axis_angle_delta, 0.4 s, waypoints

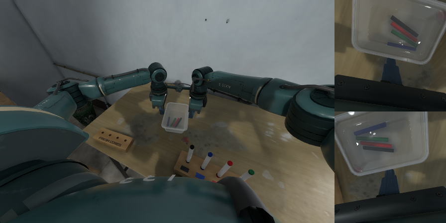R 510 114 59, -2 6 -100, 96 28 0, 0. L 470 250 58, 2 -5 -100, -96 -29 -1, 0. Base. Camera 101 36 496, 62 31 -72, 45 -89 0

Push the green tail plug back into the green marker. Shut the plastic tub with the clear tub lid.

right position: 0.2 -0.8 0.1; rotation: 0.94 0.21 0.26 0.5; gripper: 0.0
left position: -0.3 0.9 0.2; rotation: -0.89 -0.37 -0.27 0.6
base: 0.0 0.0 0.0
